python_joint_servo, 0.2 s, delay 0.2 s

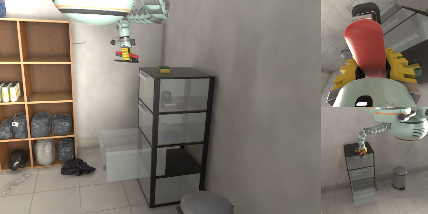R joints -49 24 -32 3 -24 -34 138, 225 425 737, 15 -8 -98, 48 88 0, 20. Torso joints 707. Camera -98 -1213 926, 30 91 -28, 95 -30 4
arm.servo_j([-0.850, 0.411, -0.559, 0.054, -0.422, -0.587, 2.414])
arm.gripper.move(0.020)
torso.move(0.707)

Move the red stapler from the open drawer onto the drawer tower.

arm.servo_j([-0.510, 0.435, -0.630, 0.012, -0.405, -0.543, 2.196])
arm.gripper.move(0.000)
